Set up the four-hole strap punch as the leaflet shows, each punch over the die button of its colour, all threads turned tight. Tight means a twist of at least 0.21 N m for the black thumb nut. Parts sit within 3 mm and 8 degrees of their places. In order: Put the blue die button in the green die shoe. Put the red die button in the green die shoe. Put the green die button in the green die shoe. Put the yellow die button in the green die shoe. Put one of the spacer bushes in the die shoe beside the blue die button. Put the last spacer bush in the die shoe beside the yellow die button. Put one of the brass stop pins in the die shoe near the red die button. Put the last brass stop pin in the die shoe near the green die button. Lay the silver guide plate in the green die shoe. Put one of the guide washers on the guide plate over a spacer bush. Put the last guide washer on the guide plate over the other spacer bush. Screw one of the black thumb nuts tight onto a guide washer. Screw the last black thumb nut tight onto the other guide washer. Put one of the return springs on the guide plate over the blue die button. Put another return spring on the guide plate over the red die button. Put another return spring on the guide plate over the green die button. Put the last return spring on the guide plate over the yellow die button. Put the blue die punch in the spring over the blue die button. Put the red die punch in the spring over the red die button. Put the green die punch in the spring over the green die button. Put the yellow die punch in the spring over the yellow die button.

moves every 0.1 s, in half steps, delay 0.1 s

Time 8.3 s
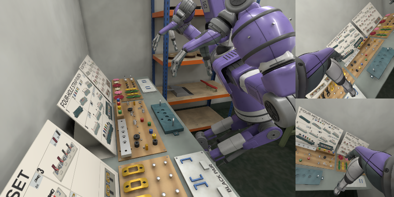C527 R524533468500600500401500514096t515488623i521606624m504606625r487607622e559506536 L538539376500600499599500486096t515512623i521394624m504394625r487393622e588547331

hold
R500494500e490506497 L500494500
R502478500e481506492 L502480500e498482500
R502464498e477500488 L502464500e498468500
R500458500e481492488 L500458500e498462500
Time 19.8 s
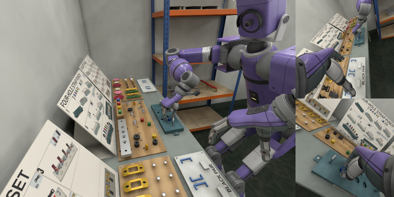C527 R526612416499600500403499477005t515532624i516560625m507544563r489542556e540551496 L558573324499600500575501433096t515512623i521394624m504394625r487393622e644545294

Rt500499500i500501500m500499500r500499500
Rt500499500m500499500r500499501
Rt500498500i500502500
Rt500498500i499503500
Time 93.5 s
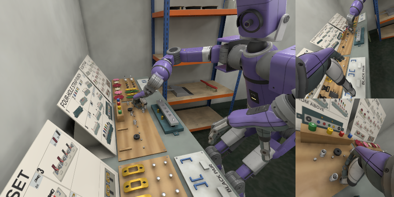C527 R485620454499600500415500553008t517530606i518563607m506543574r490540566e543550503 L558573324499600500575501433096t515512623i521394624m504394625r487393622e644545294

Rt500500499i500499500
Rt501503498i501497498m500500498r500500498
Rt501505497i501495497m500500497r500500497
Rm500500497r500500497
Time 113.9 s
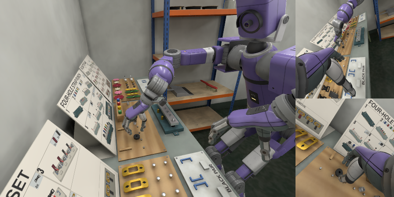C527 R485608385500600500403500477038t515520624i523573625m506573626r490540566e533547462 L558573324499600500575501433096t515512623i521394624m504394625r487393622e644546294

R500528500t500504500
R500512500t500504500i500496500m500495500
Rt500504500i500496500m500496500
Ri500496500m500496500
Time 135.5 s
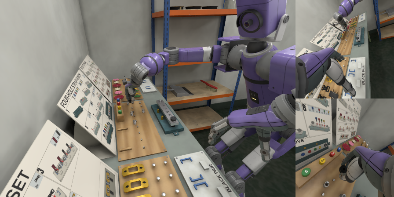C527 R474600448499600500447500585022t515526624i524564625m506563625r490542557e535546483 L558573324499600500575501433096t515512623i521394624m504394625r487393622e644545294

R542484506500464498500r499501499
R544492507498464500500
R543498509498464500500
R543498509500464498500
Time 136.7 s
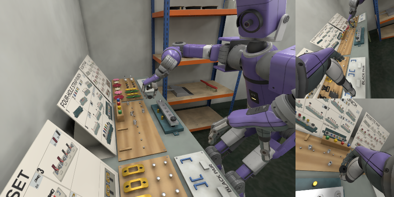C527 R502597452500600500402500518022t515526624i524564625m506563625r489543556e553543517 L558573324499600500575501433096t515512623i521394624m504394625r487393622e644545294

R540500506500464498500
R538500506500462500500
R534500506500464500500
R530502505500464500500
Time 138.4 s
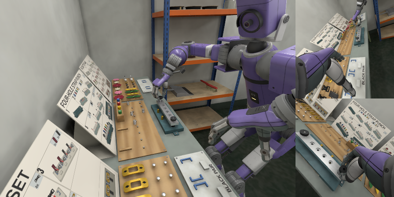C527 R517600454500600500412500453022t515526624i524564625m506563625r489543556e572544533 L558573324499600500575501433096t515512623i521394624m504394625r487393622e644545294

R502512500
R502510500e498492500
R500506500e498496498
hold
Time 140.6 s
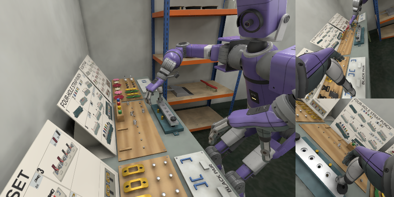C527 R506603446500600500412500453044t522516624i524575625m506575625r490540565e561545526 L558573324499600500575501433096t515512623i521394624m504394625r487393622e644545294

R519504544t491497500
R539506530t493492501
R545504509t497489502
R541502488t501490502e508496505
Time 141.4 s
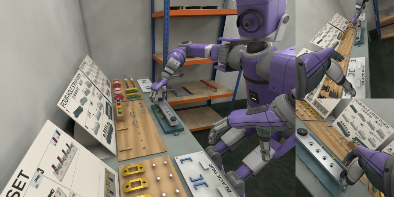C527 R514604449500600500412500453052t510509624i524575625m506576625r490540565e566544529 L558573324499600500575501433096t515512623i521394624m504394625r487393622e644545294

R458500494t503509500
R460500514t500511499
R474500533t496510499
R493502546t493506499
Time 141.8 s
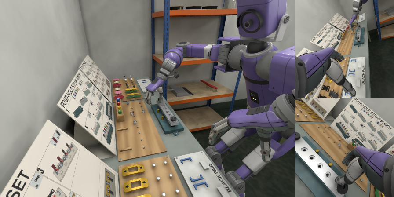C527 R507604446500600500412500453046t523515625i524575625m506576625r490540565e561544526 L558573324499600500575501433096t515512623i521394624m504394625r487393622e644545294

R518504542t491500500
R537506532t491493501
R547506511t495488502
R545504489t499486502
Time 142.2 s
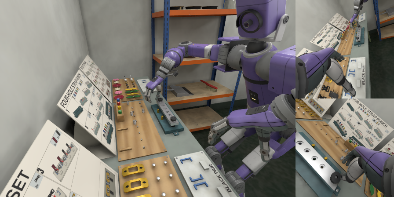C527 R508604454500600500412500453033t512528622i524575625m506576625r490540565e568544531 L558573324500600500575501433096t515512623i521394624m504394625r487393622e644545294

R527502469t504489501
R506500458t507494501
R484500462t507500501
R467500472t506504501e467494474
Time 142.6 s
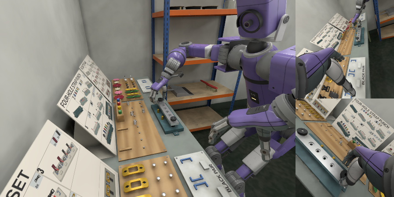C527 R514604450500600500412500453050t510511624i524575625m506576625r490540565e566545529 L558573324499600500575501433096t515512623i521394624m504394625r487393622e644545294

R458500494t504508500
R458500516t501511500
R474502533t497511499
R493502546t493507499
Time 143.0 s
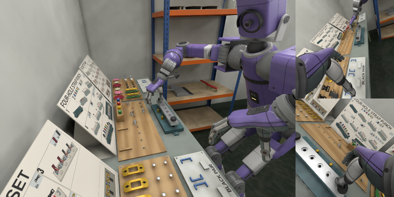C527 R507604446500600500412500453047t523513625i524575625m506576625r490540565e561544526 L558573324499600500575501433096t515512623i521394624m504394625r487393622e644545294

R517504544t491500499
R537506534t490493500
R547506511t494488502
R545504489t499485502
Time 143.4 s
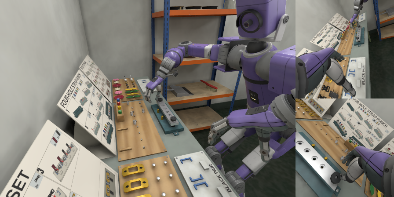C527 R508604454499600500412500453031t513529622i524575625m506576625r490540565e568544531 L558573324500600500575501433096t515512623i521394624m504394625r487393622e644545294

R527504469t504488502
R506502458t507493501
R484502462t509499501
R467500474t508504501
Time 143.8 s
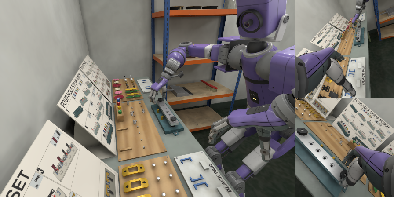C527 R514604449500600500412500452052t509508624i524575625m506576625r490540565e566545529 L558573324499600500575501433096t515512623i521394624m504394625r487393622e644545294

R458500494t505509500
R460500514t501511500
R474500533t496511499e515492514
R493502546t494507500e528490523
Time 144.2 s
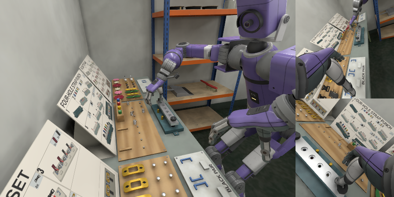C527 R507604446500600500412500453048t524513625i524575625m506576625r490540565e561545526 L558573324499600500575501433096t515512623i521394624m504394625r487393622e644545294

R517504544t491500500
R537506534t490494501
R547508511t493487501
R546506487t498484502
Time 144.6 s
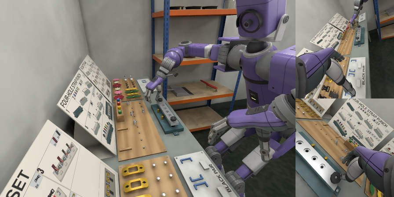C527 R508604454500600500412500453031t513530622i524575625m506576625r490540565e568544530 L557573324500600500575501433096t515512623i521394624m504394625r487393622e644545294

R529502469t504487501
R508502459t508492501
R484502462t509498501
R467500474t508504501
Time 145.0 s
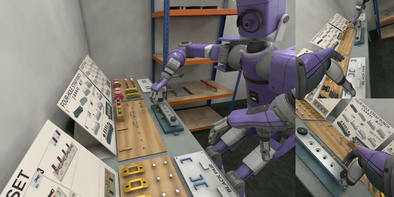C527 R514605449500600500412500452052t509509624i524575625m506576625r490540565e566544529 L558573324499600500575501433096t515512623i521394624m504394625r487393622e644545294

R458500496t504508500
R459498512t503516500
R473500531t496517500
R491502545t494513500
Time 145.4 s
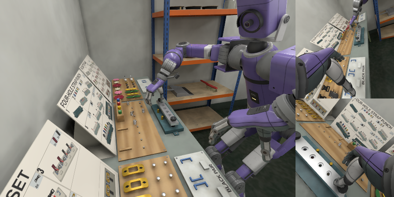C527 R507604446501600500412500453052t526508624i524575625m506576625r490540565e561544526 L558573324499600500575501433096t515512623i521394624m504394625r487393622e644545294

R515504546t491505500
R536506536t489496500
R547506513t488488501
R549506497t491480503
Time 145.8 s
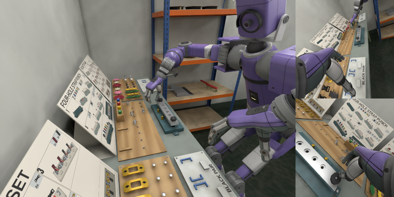C527 R508604454499600500412499453024t518536621i524575625m506576625r490540565e567544530 L558573324500600500575501433096t515512623i521394624m504394625r487393622e644545294

R545506497t497473505
R542504506t504466506
R533506508t508461506
Rt513462504
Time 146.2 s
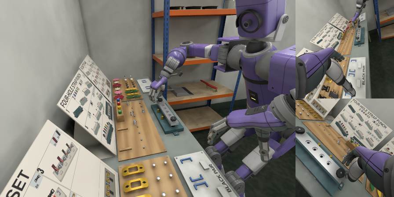C527 R514603454498600500412499453024t501537619i524575625m506576625r490540565e570544532 L557573324500600500575500433096t515512623i521394624m504394625r487393622e644545294

R504502500t508496501
Rt504511501
Rt502515501
Rt500510500
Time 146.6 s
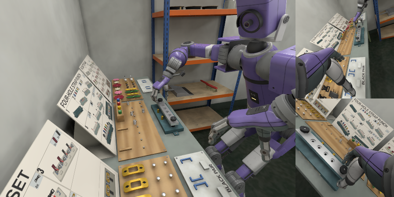C527 R517604454500600500412500453053t515508625i524575625m506576625r490540566e572545533 L558573324500600500575501433096t515512623i521394624m504394625r487393622e644545294

hold
Ri500497500m500497500
Rt500505500i500495500m500495500
Ri500495500m500495500
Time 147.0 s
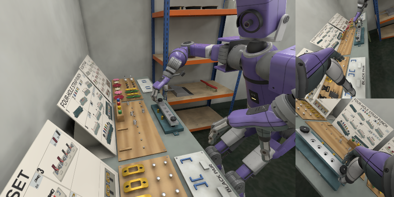C527 R517604454500600500412500453043t515517625i524575625m506575625r490540566e572545533 L558573324499600500575501433096t515512623i521394624m504394625r487393622e644545294

Rt500505500i500495500m500495500
Rt500506500i500495500m500495500
Rt500506500i500495500m500495500
Rt500506500i500495500m500495500
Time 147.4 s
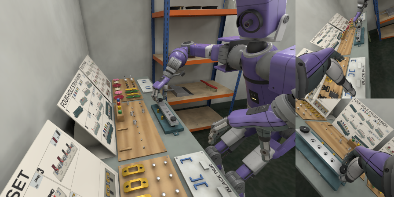C527 R517604454500600500412500453030t515523625i524568625m506568625r490540566e572545533 L558573324499600500575501433096t515512623i521394624m504394625r487393622e644545294

Rt500503500i500495500m500495500
Rt500502499i500499500m500499500
Rt501516495i499494498m500494497r500500499
Rt503529489i498487495m499488494r500500497
Rt504538484i497482493m499483492
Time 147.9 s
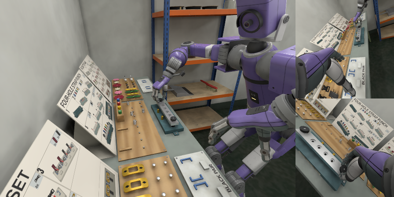C527 R517604454500600500412500453022t515527624i524564625m506565625r490540565e572545533 L558573324499600500575501433096t515512623i521394624m504394625r487393622e644545294

R500498500500502500500t503533487i498484494m499485493r500500497
R498498502500516500500t501525491i498488496m500488495r500500497
R498498502500534500500
R498498502500542500500r500500497e477496486
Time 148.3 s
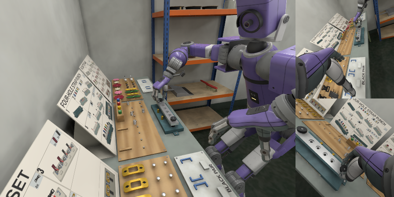C527 R517604454500600500408500460020t515529624i524563625m506565625r490540561e571545533 L558573324499600500575501433096t515512623i521394624m504394625r487393622e644545294

R498498502500542500500t504528489i498487495m500486494r500501497
R498498504500542500500t507532487i498486495m499483493
R498498504502544500500t509535485i497485494m499481491r500501498
R498498504502544500500r500501498
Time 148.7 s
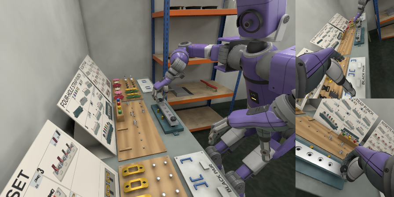C527 R517604454500600499401500489019t510529624i525562625m507566625r490541558e566545529 L558573324499600500575501433096t515512623i521394624m504394625r487393622e644545294

R499498506502544500500t511534485
R499498506500532500500i497486495r500501499
R499498506500522500500
R499498506502518500500t513534485m497479490r500501500
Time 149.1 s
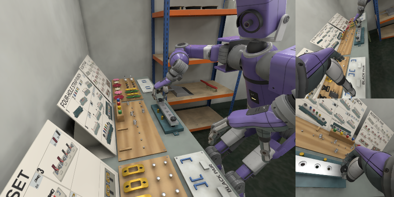C527 R517604453500600499401500514019t510530624i524561624m508566625r490542556e560546524 L558573324500600500575501433096t515512623i521394624m504394625r487393622e644545294

R499498506502518500500
R499498508502516500500t514534485
R499498508500518500500
R499498508500518498500
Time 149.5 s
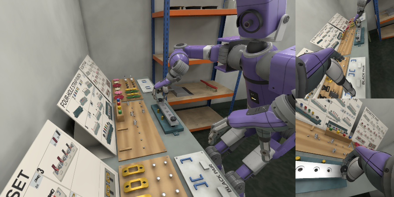C527 R517604453500600499403500525019t511530624i524561625m506566625r490543556e557546522 L558573324500600500575501433096t515512623i521394624m504394625r487393622e644545294

R501498508502516498500
R501498508502518500500t513535484
R501500508502518500500
R501498508500518500500e491496489
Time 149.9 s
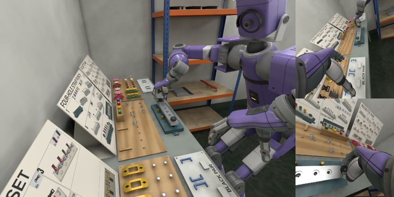C527 R517604453500600499406500535019t512530624i524561625m506567625r490543556e555547519 L558573324500600500575501433096t515512623i521394624m504394625r487393622e644545294

R501498506500518500500e489494487
R499500506502518500500t514534485i496485494
R499498506502518498500
R500500500500498500500
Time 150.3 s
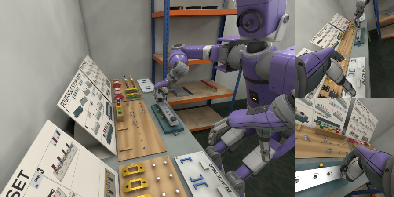C527 R517604453499600500410500545019t512530624i525561625m505566625r490543556e552546517 L558573324500600500575501433096t515512623i521394624m504394625r487393622e644545294

hold
Rt515534484
hold
hold
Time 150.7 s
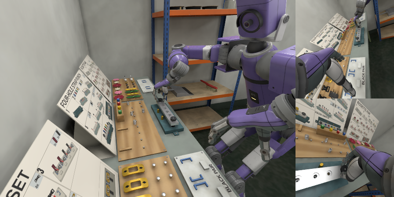C527 R517604453499600499409499542019t513530624i524562625m505566625r490543556e553546517 L558573324499600500575501433096t515512623i521394624m504394625r487393622e644545294

Rt511525491i497489496m500485494
Rt503507498i499497499m500495498
Rt499499500i500501500m500501500
Rt500499500i500501500m500501500
Rt501499500i500502500m500501500
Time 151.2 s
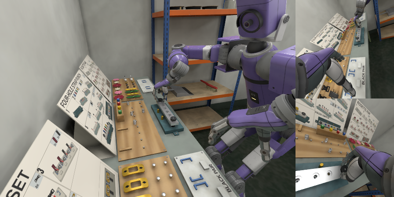C527 R517604453499600499409499542022t512528624i525563625m505568625r490543556e553546517 L558573324499600500575501433096t515512623i521394624m504394625r487393622e644545294

Rt501498500i500502500m500502500
Rt501493500i500507500m500506500r500499502
Rt502491500i500510500m501508500r500499505
Rt502494500i499509500m501505500r500497506
Rt501498500i499504500m501500500r500498506
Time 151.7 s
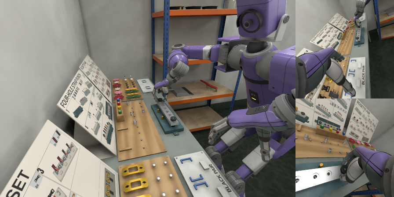C527 R517604453499600499410500543035t513522624i525570625m505573626r490542558e552546517 L558573324499600500575501433096t515512623i521394624m504394625r487393622e644545294

R500496500i499500500m501498500r500499505
R500480500
R496464496500498500500t500504500i500498500m501497499r500500502
R478462476500496500500t500505500i500496500m500495499
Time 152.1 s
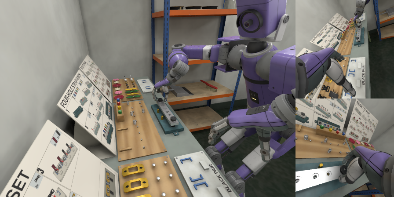C527 R517602453499600499410500543039t515520624i524573625m506573625r490540565e553546517 L558573324499600500575501433096t515512623i521394624m504394625r487393622e644545294

R459468453500490500500m500495500r500500501
R441480433500480500500t500504500i500496500m500496500
R434494423500472500500t500503500i500496500m500496500
R428500418500466500500t500503500i500496500m500497500
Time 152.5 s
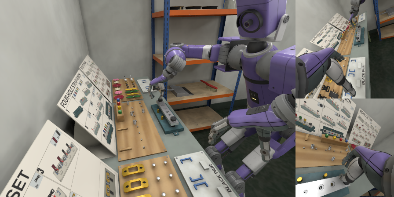C527 R509596445500600500406500535029t515525624i524569625m506568625r490540566e547543511 L558573324499600500575500433096t515512623i521394624m504394625r487393622e644545294

R426500418500464500500t501503500i500499500
R428500420500466502500t501512497i499495499m500494498r500500498e472494441
R430502420498466502500t500501500i500499500m500499500r500500499
R436508425498466502500t500507498i499496499m500496499r500500498
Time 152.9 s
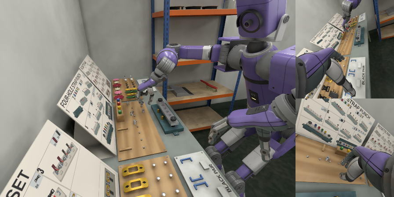C527 R493596427500600500401500511020t515530624i524566625m506564625r490540566e540543498 L558573324499600500575500433096t515512623i521394624m504394625r487393622e644545294

R442518436500466500500t499495502i500501501m500503502r500500501
R462526458500466502500t500496501
R482530480498470502500m500503501
R492522495498482502500
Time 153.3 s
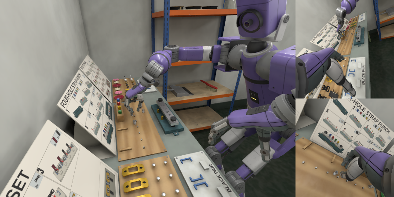C527 R481599414501600500401501486019t515530624i523565625m506564625r490540565e536544487 L558573324500600500575500433096t515512623i521394624m504394625r487393622e644545294

hold
R500502500
R500502500500500500500
R500500500
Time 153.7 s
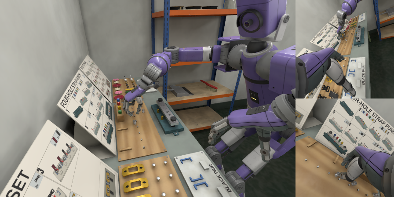C527 R480601413500600499403500478022t515528624i523565626m506565625r490540566e536546488 L558573324499600500575501433096t515512623i521394624m504394625r487393622e644545294

hold
R502502500
R502516502
R502532502502498500500
R500546502
R500548500t500503500i500496500m500496500
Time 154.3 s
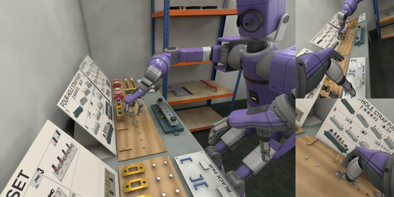C527 R481605414500600500403500477022t515528624i523565626m506565625r490540566e537547488 L558573324499600500575501433096t515512623i521394624m504394625r487393622e644545294

R500540500t500505500i500494500m500495500
R500526500i500494500m500495500
R500514502t500504500i500494500m500494500
Rt500503500i500494500m500495500
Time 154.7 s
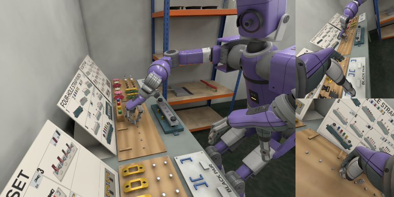C527 R481613414500600500403500477013t515532624i523560626m506561626r490540566e537551487 L558573324499600500575501433096t515512623i521394624m504394625r487393622e644545294

R500500500t500503501i500494500m500494500
Rt500501500i500498499m500499499
Rt500506498i499498498m500498498r500500499
Rt501511496i499497498m500497497r500500497
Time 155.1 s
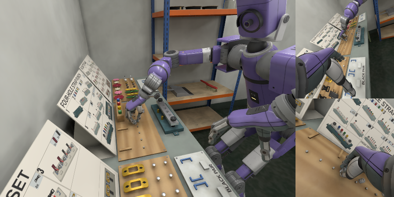C527 R481614414500600500403500477008t515532625i524555626m506557626r490540566e537552487 L558573324499600500575501433096t515512623i521394624m504394625r487393622e644545294

Rt501511496m500496498
R500496500i499495498m499495498r500500497
R502478500i499494498m499494498r500500497
R506458501
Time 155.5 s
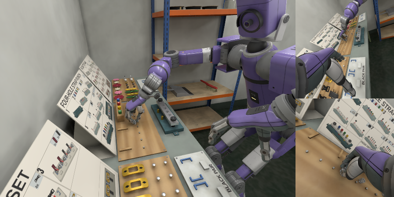C527 R481614414500600500403500477007t515535624i524556625m506557625r490540563e537552487 L558573324499600500575501433096t515512623i521394624m504394625r487393622e644545294

R526440501m500495498r500500497
R552438503
R582454505r500501497
R604480505
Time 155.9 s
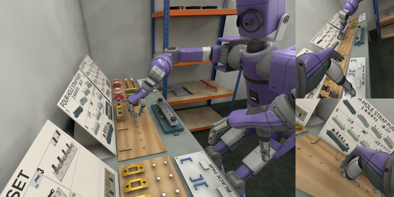C527 R486602414500600500403500477006t515535624i524555625m506556625r490540559e537546491 L558573324499600500575501433096t515512623i521394624m504394625r487393622e644545294

R612496506e509492527
R612500508r500501498
R610502506
R596504504
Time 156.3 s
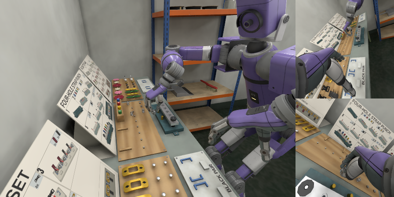C527 R509600415499600500403499477006t515535624i524555625m506556625r490541557e540545497 L558573324500600500575501433096t515512623i521394624m504394625r487393622e644545294

R572508504
R548512503
R524508501
hold
